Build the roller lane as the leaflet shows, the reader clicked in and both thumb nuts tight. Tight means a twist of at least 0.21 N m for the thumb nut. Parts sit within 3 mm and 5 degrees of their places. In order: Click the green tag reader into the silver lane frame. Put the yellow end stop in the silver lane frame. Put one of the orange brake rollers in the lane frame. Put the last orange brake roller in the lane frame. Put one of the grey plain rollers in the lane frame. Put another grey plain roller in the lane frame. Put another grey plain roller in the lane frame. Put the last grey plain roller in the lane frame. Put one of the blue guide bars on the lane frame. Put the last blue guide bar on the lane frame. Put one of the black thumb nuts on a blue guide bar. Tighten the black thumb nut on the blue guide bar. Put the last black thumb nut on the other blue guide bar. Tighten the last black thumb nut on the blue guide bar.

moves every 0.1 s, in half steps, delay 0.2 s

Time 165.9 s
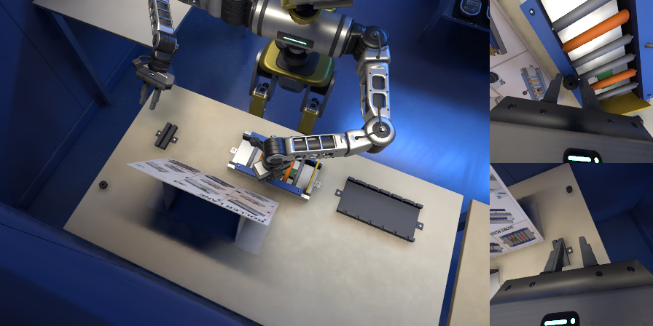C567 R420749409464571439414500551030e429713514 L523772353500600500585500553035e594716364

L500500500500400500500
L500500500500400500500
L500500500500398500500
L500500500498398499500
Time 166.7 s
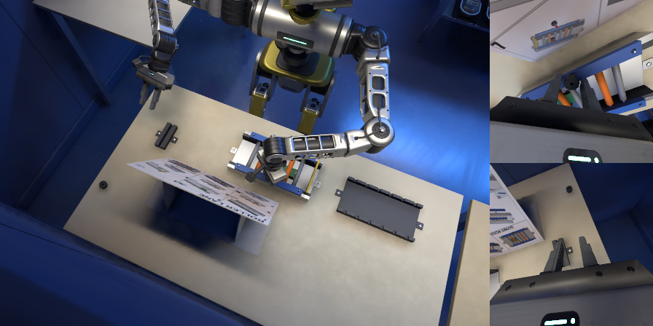C567 R420749409464571439414500551030e429713514 L523772353500600500448500585035e594716364

L500498500500398500500
L500500500500406500500
L500500500500442500500
L500500500500480500500
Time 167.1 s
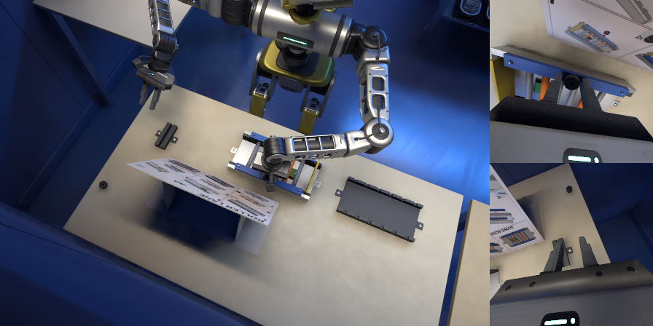C567 R420749409464571439414500551030e429713514 L523771353500600500403500525035e594718364

hold
hold
L500500500500470500500
L500500500500444500465
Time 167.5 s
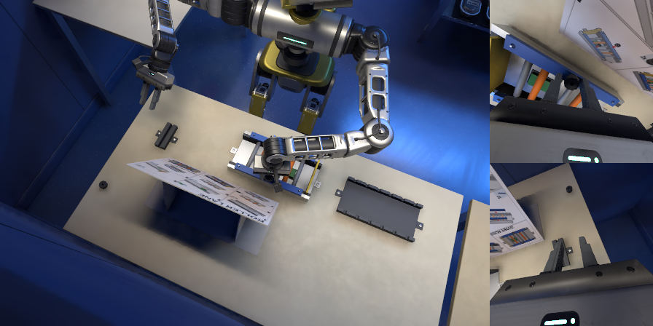C567 R420749409464571439414500551030e429713514 L523771353500600500400500508035e594718364

L500500500500458500500
hold
hold
L503500499498508499500
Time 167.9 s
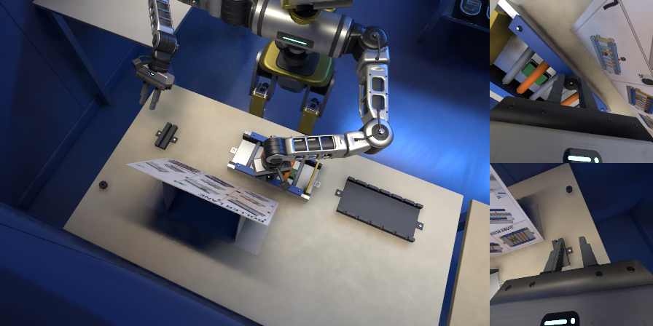C567 R420749409464571439414500551030e429713514 L522771353500600500402500480027e594719364

L503500499498540499500
L503500499500574500500
L503500499500590500500
L503500499500594500500
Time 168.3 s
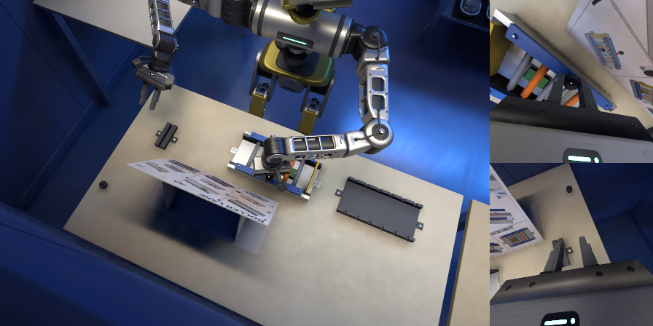C567 R420749409464571439414500551030e429713514 L522771353500600500400500501027e594718364

L503500499500594500500
L503500499500594500500
L503500499500594500500
L503500499500594500500
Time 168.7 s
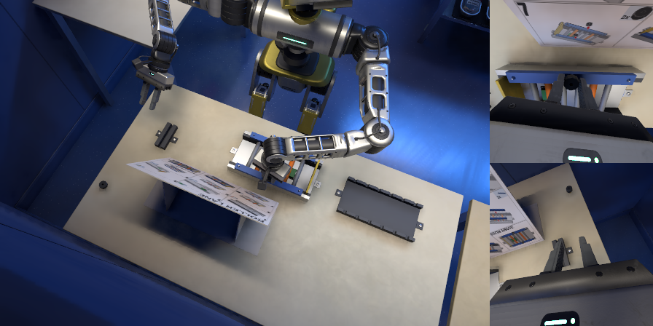C567 R420749409464571439414500551030e429713514 L522772353500600500419500558027e594717364

L503500499500594500500
L503500499500594500500
L503500499500594500500
L503500499500592500500
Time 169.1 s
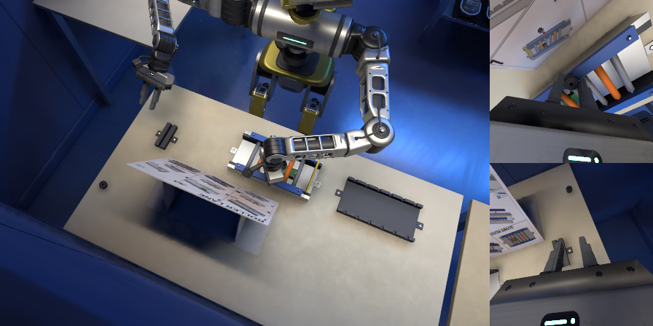C567 R420749409464571439414500551030e429713514 L522772353500600500485500599027e594716364

L503500499500592500500
L503500499500592500500
L503500499500586500500
L503500499500580500500
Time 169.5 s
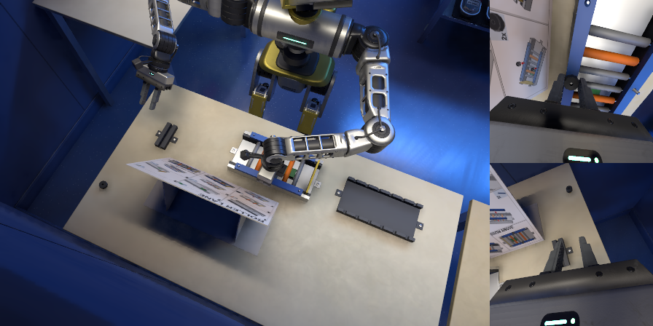C567 R420749409464571439414500551030e429713514 L522772353500600500552500585027e594716364

L503500499500576500500
L503500499500574500500
L503500499500576500500
L503500499500576500500
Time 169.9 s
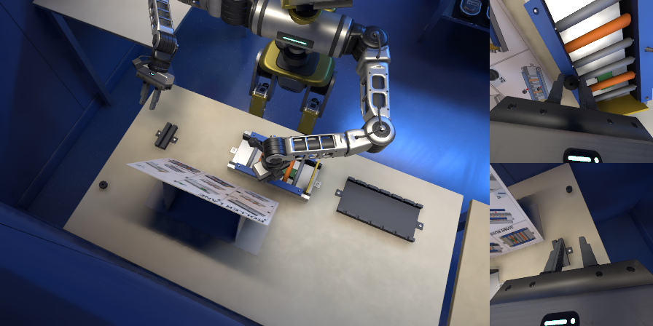C567 R420749409464571439414500551030e429713514 L522772353500600500591500542027e594715364

L502500501500576500500
L502500501500570500500
L502500501501546498500
L502500501499520497500
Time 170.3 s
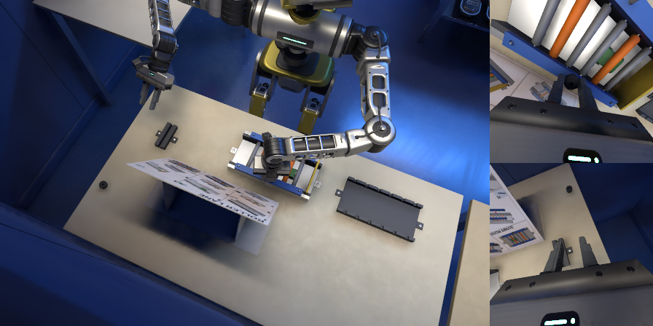C567 R420749409464571439414500551030e429713514 L522772353499600500599501489027e594714364

hold
hold
L504500502500504500515
L504500502500504500513
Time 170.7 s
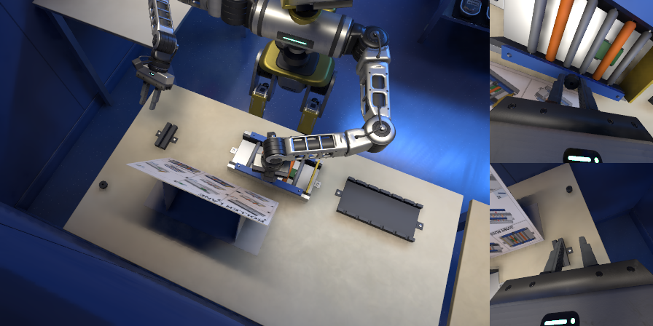C567 R420749409464571439414500551030e429713514 L522772353500600500597500477026e594714364

hold
hold
L498500499500478500500
L498498499500432500500
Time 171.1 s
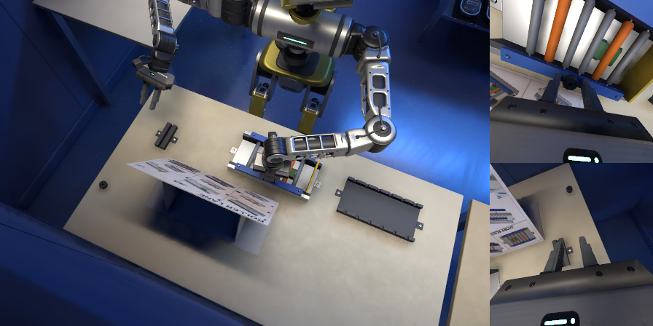C567 R420749409464571439414500551030e429713514 L523772353500600500597500475039e594714364

L500496500500402500500
L500496500500396500500
L500496500500394500500
L500496500500392500500
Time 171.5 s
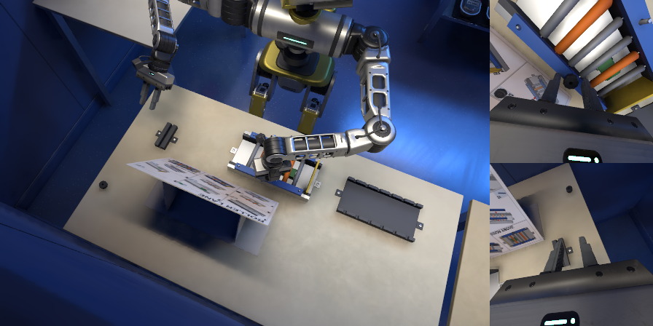C567 R420749409464571439414500551030e429713514 L523771353500600500598500519039e594714364

L500496500500394500500
L500496500500394500500
L500498500500418500500
L500500500500460500500
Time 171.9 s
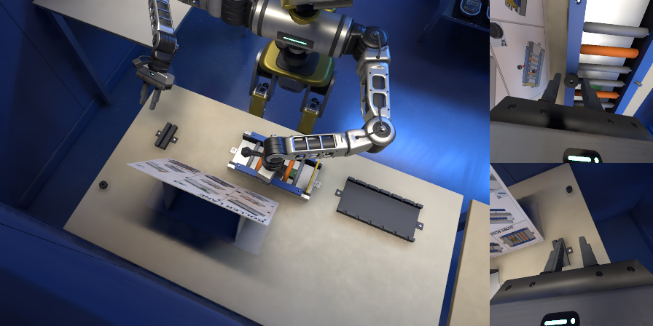C567 R420749409464571439414500551030e429713514 L523770353500600500545500590039e594715364

hold
hold
R490506485 L504482500
R479512468500500500503 L514464499499500502500
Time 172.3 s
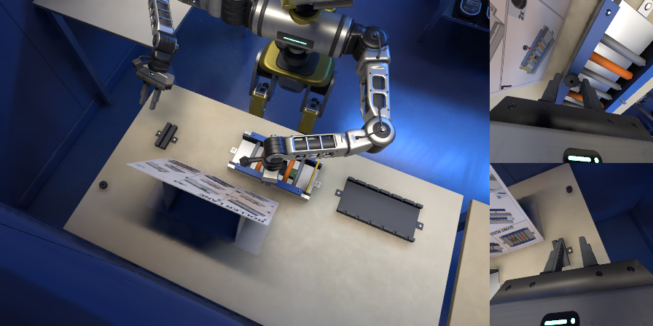C567 R420749409464571439414500551030e429713514 L523770353500600500518500598039e594716364

R468518451 L535466494497494505500
R458522439 L557476492496486507500
R454528429 L565484490492476510500
R450530425499500502504 L560486490491470513500
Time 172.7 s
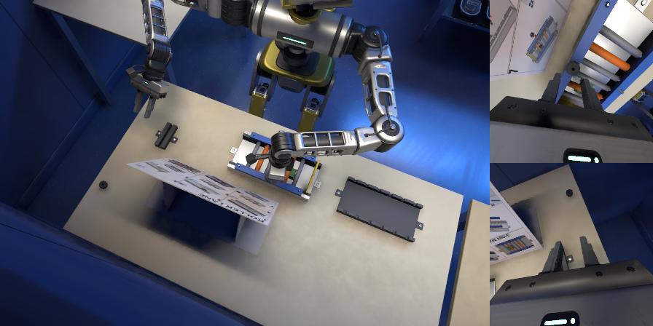C567 R415752402464571439414500551033e426711507 L527764353498600499516501599039e599713364

R447530421 L556488489490468515500e580496516
R447528421 L559490489490468515500e582494522
R449528422498500499500 L559492489490468515500
R448530424498500499504e498492417 L559492489491468516500
